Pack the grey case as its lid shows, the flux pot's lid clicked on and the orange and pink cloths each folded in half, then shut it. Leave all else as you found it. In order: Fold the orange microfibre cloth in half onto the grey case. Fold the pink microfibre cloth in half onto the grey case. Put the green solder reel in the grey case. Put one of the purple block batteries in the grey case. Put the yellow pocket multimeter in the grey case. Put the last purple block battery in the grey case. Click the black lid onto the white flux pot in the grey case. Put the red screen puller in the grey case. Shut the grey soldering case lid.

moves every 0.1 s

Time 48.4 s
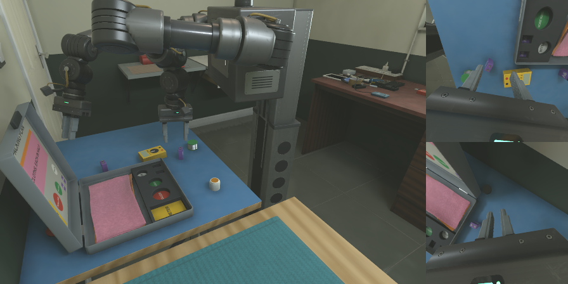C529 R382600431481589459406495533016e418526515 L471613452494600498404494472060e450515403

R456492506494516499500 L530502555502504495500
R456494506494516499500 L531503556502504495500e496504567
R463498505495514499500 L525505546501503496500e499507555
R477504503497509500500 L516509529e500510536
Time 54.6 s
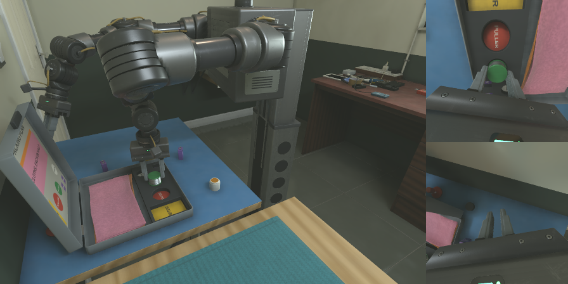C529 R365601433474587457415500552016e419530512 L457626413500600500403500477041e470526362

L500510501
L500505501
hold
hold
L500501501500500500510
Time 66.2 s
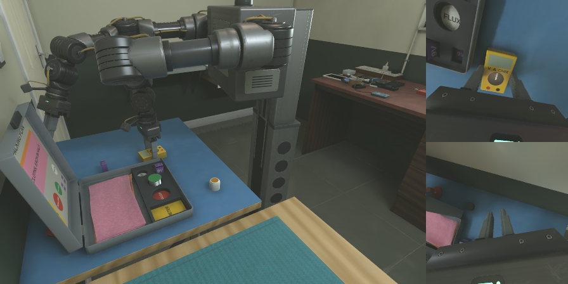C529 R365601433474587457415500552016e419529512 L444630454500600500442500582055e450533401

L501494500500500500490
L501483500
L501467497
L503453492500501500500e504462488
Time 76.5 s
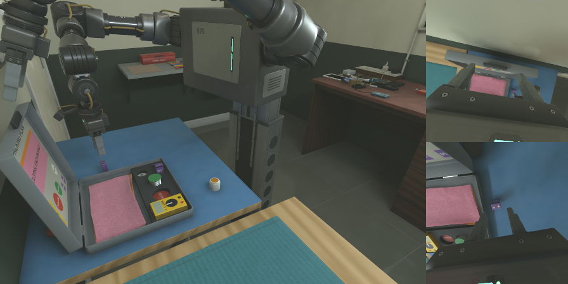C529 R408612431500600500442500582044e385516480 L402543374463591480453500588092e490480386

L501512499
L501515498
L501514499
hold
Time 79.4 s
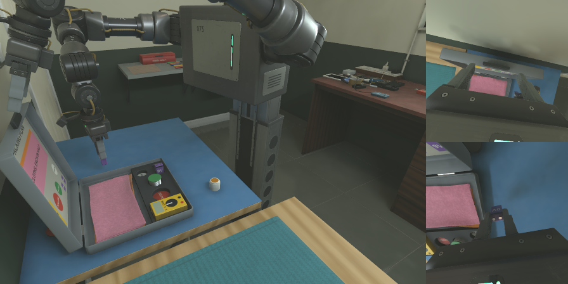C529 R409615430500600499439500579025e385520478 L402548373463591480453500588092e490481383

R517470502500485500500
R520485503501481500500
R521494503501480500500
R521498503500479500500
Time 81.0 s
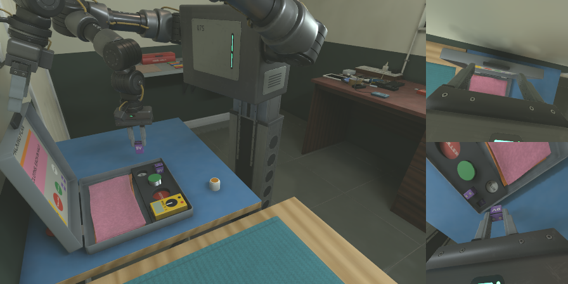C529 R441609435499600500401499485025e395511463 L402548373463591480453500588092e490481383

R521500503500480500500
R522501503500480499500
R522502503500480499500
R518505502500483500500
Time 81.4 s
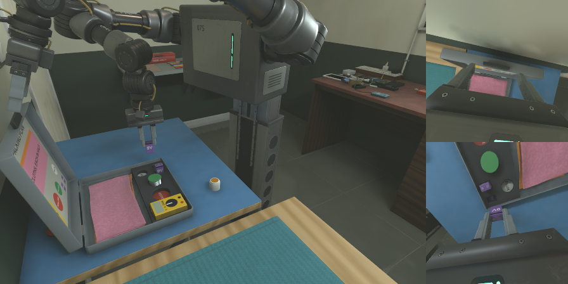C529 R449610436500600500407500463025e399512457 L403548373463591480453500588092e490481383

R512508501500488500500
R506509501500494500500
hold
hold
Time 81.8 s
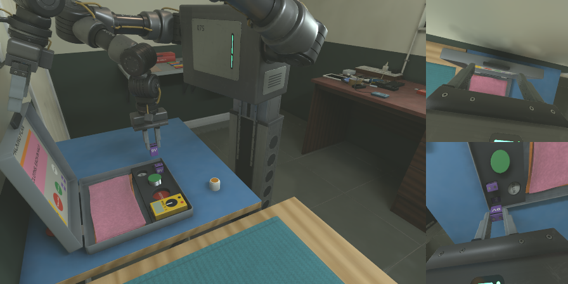C529 R452613437500600500412500453025e401515455 L402548373463591480453500588092e490481383

R500500500
hold
hold
R501506498
R501513497e504508495
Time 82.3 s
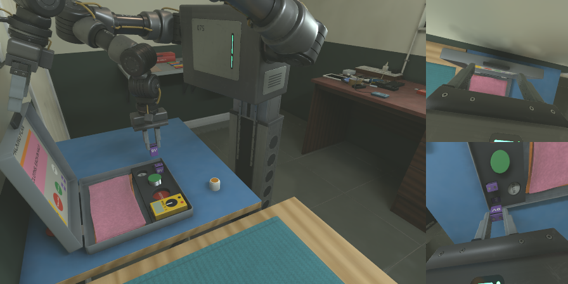C529 R452613436500600500412500453025e401516454 L403548373463591480453500588092e490481383

R502521495
R502525495
R502524497
R501520499
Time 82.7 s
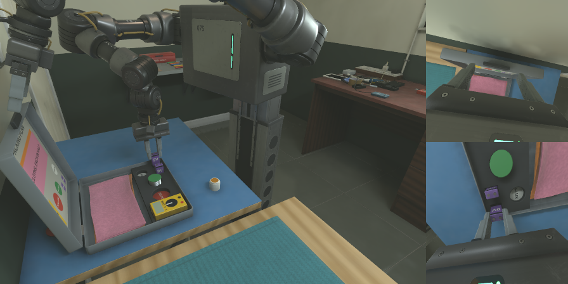C529 R453622435500600500412500453025e403523452 L403548373463591480453500588092e490481383

R500513499
R500509500
R500505500
hold
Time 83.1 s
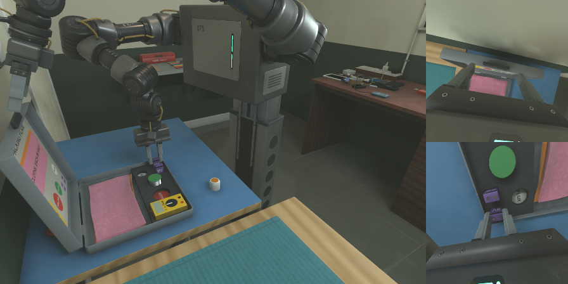C529 R453626435500600500412500453025e403526452 L402548373463591480453500588092e490481383

hold
L498504499
L496509498
L493516497
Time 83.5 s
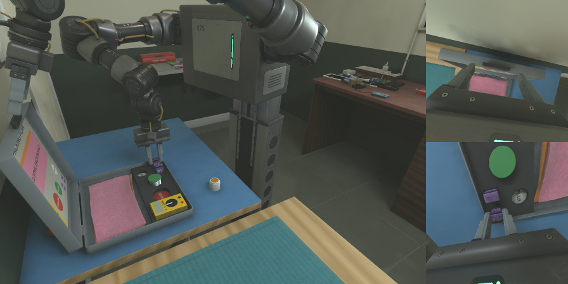C529 R453626435500600500412500453025e403526452 L402550373463591480453500588092e490482383

L491521495
L492519495
L494514496
L497506499
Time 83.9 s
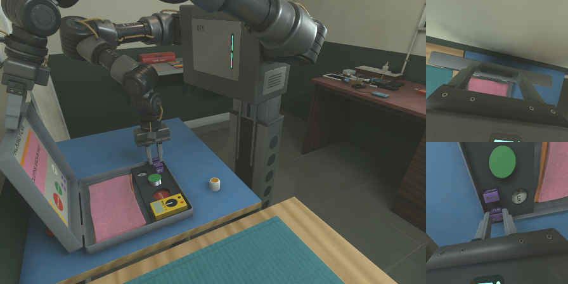C529 R453626435500600500412500453025e403526452 L399557371463591480453500588092e487487383

hold
L500500500
L500500500
R500501500500500500510 L500500500500500500468
hold
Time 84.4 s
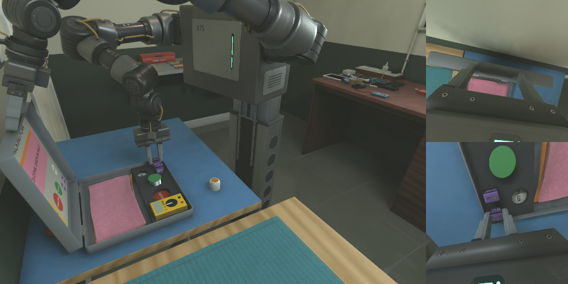C529 R453626435500600500412500453027e403526452 L399557371463591480453500588088e486488383

L500500500
R500500500
hold
hold
R500494500 L505499503501500499500
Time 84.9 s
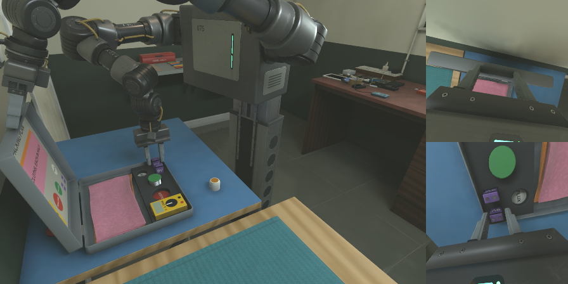C529 R453626435500600500412500453035e403527452 L399557371463591480453500588070e486488383

R500484500 L513497508502500496500
R496473505 L528496515505500492500
R487465514499501500500 L543496523507500487500
R476470525498502499500 L552499528508500484500
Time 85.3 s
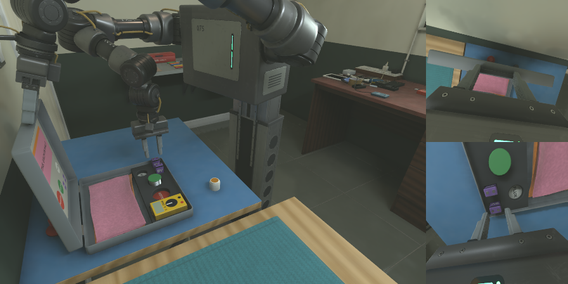C529 R451618436500600499412499453035e401519455 L408556376470594484453500588070e490484381

R466483534496503498500 L554503529509500483500
R459496539496504497500e459497564 L554508529509500483500e513485496
R454500540495505498500 L553512528509500483500e512488495
R451500531495505498519 L553517528509500482500e510492496
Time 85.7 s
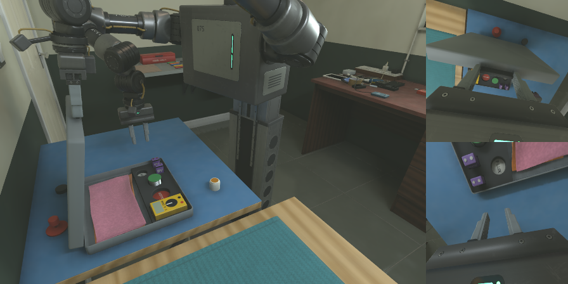C529 R438613448502600495410500457035e386516478 L425557385487599493453500588070e496478378

R449500517494505498500 L552521527509500482500e505499494
R447500495494506497500 L550525527509500483500e502505492
R450501475494505498500 L548529526508500484500
R457500460495505498500 L545532524508500485500
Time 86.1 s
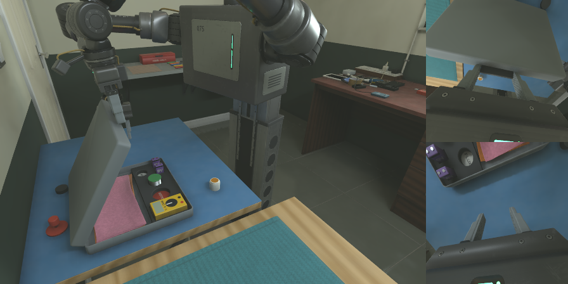C529 R416613450505599485407500464054e377518502 L447567397509599505453500588070e498480374

R461500454495504499500 L542536522507500486500
R462500451495504499500 L540539521506500489500
R462500451495504499500e503503482 L536542519
R463500450495505499500e504503479 L533545518
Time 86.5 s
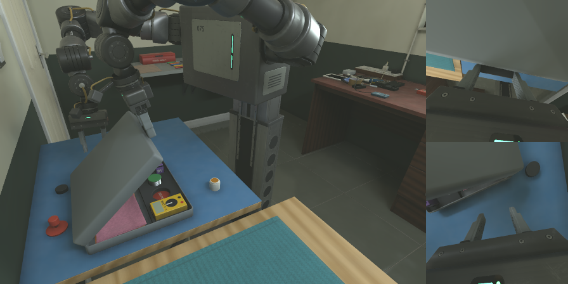C529 R402613431507598479405500469054e378520498 L462582405521597512452500588070e497490367

R463500450495505499500e505504477 L529546516500500498500
R463501451494504499500e507506473 L525548514498500502500
R462501450494504499500e509508470 L521550512497500507500e495539489
R470504459495504500500 L517546510496500509500
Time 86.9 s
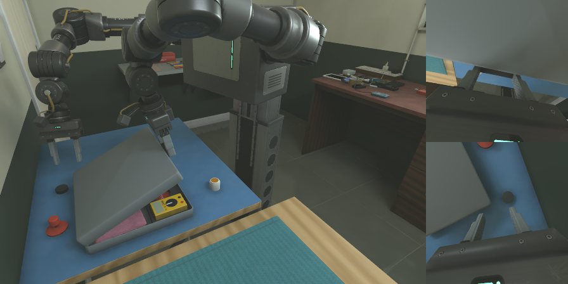C529 R387614412507596472403500475054e381522488 L471600410517598509452500588070e495503363

R482510475 L512538508497500507500
R493509490 L507522505498500504500
R498506498
L502502502
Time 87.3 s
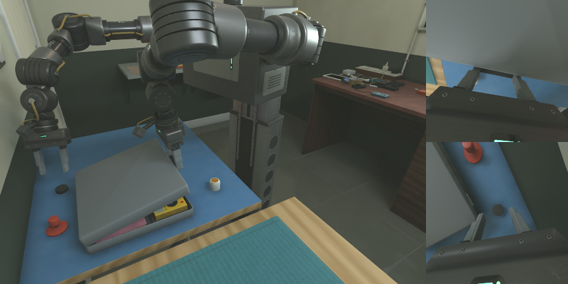C529 R382617405507595470403500477054e382525483 L474611412508600505452500588070e493512362

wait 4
R501499501
hold
hold
R500499501
hold
hold
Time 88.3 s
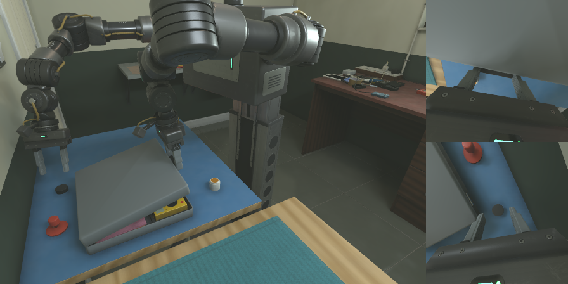C529 R382617406506595470403499477054e382525483 L474611412508600505452500588070e493512362

R501510501
R501521500
R501534500
R501537500
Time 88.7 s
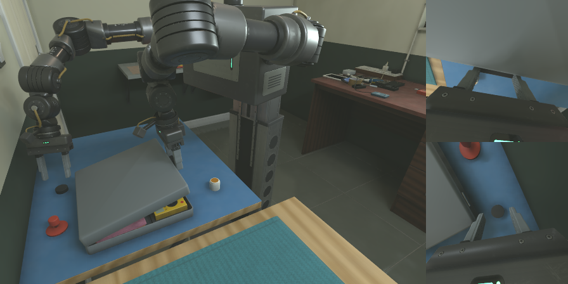C529 R383624405507595470403499477054e383530482 L474611412508600505452500588070e493512362

R501531501
R501520501
R500508500
R500503501
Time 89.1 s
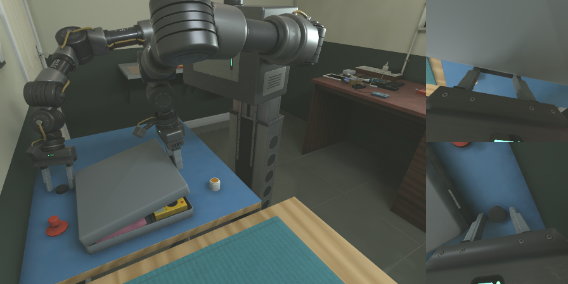C529 R383633405507595470403499477054e384536480 L474611412508600505452500588070e493512362

hold
hold
hold
R501499500500500500460
R501499500500500500460
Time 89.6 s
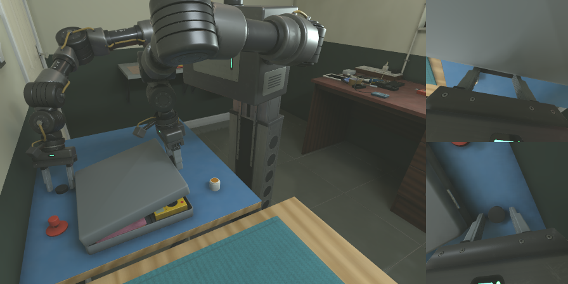C529 R383633405506595470403499477054e384536480 L474611412508600505452500588070e493512362

R501499500500500500460
R500499501500500500460
R500499501500500500463
hold
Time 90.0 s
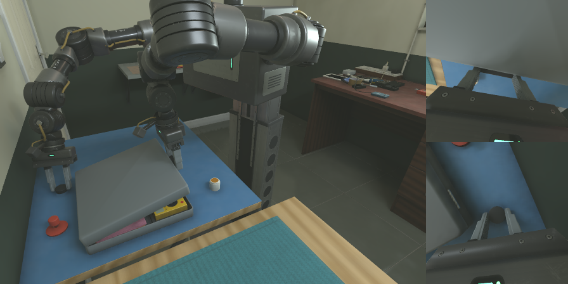C529 R383633405507595470403499477034e384536480 L474611412508600505452500588070e493512362

R500493501 L500494501501500497500
R501483500 L498485500502500495500
R502468503 L493471498504500492500
R504455508500499500500 L487457495505500490500
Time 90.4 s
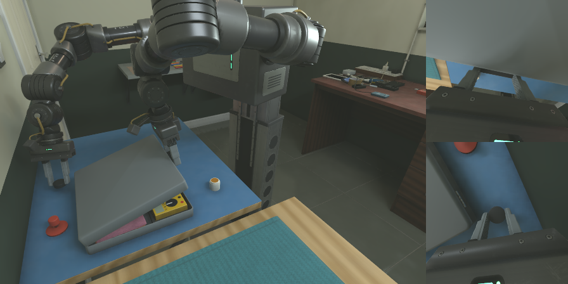C529 R383626406506595470403499477034e383532482 L473604411516598509452500588070e494509362

R508455521500498500500 L481448491505500491500
R515469537500496499500 L476447489503500495500
R520487551500494499500 L472449487
R523496557500494499500e489492551 L468451485e503462517
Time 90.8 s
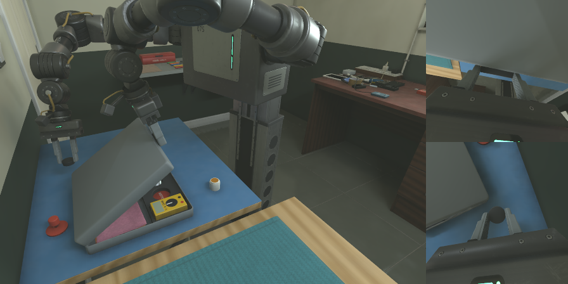C529 R388615420508595470404499471034e379524495 L464585406524596513453500588069e496496365

R526500557500493500500 L465455483498500505500
R530500555501493500500 L461457481495500509500
R538502545501492499500 L458461479493500513500e505464522
R548501531501492499500 L453464477492500515500e504466523
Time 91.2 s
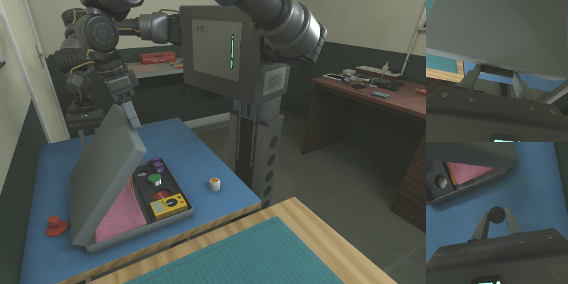C529 R398615438510595471407499464034e376522512 L452571400517598509453500588069e497483373

R555502513500492499500 L451468475492500516500
R559501497500493500500 L448472474492500517500
R559502486500493500500 L445477472491500517500
R559501482500494500500e509502445 L443482471491500518500
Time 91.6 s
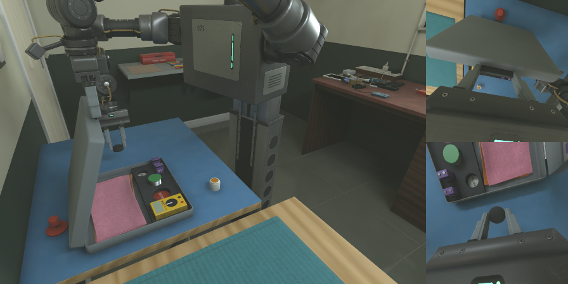C529 R423615439513595472411499454034e377524504 L431559389495600497453500588070e496476380

R558501482500494499500e513501441 L449488474492500516500
R558501481500494499500e518500438 L460493480493499513500
R559501481500493499500 L473497487495500509500
R559500481500494500500
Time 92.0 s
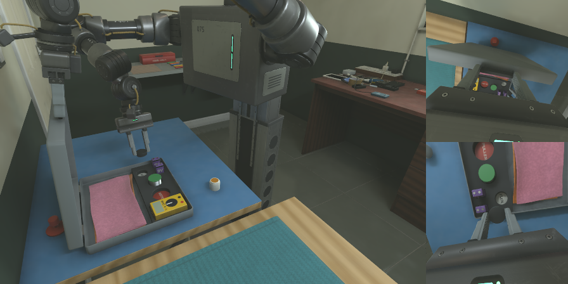C529 R445616432516595474415499447034e384524480 L417556381481598490453500588070e493477383

R558500482500494500500 L495500498
R558501482500494500500 L499501500
R558501481500494500500
R558501481500494500500
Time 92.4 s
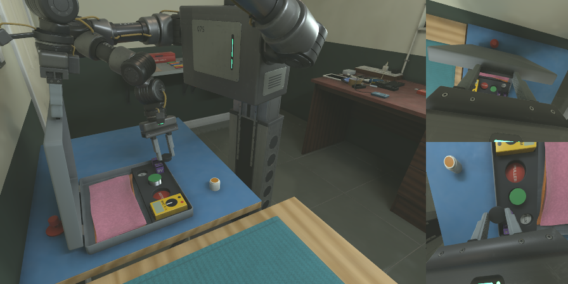C529 R468616425518595475420499441034e398526458 L417556381481598490453500588070e493478383

R559500481500494500500e550500449
R558501482500494500500e551500454
R558501482500494499500e550501459
R557502482500494499500
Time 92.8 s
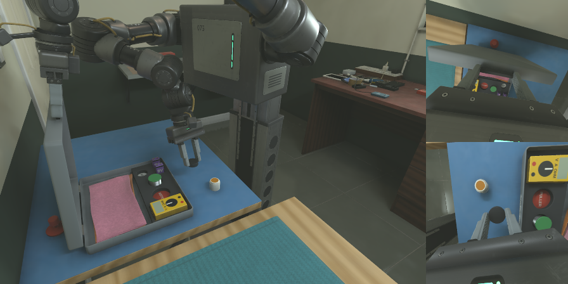C529 R490617418520595477425500434034e418526440 L417556381480597489453500588070e493477383

R547505485499495499500
R528509491499496500500
R511510496
hold
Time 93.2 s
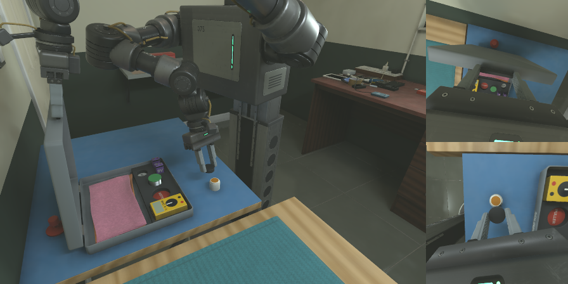C529 R501620415521595477428499431034e429529433 L417556381480597489453500588070e493478383

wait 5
R499500500
hold
hold
hold
R503502496
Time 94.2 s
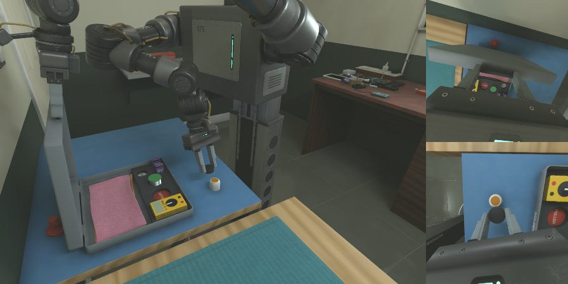C529 R500620415521595477428499431034e429530433 L417556381480597489453500588070e493478383

R506504492
R511508487
R512511485
R510513489
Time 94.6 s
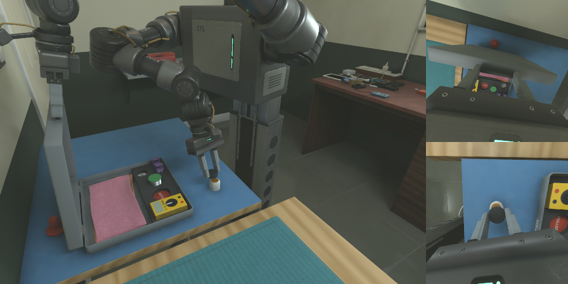C529 R504623411521595478428500431034e433532432 L417556381480597489453500588070e493478383

R504512495
R500512499
R499511500e498516503
R499510500e498519504
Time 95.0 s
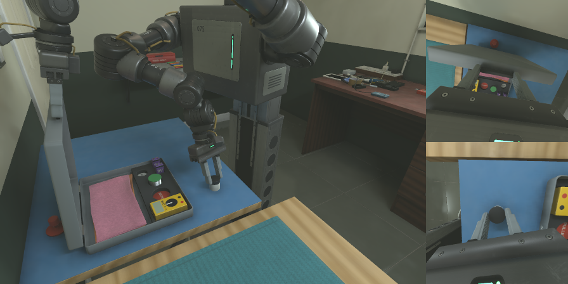C529 R505627410521595477428500431034e434537432 L417556381480597489453500588070e493477383

R499509500e498519504
hold
R499509500
hold
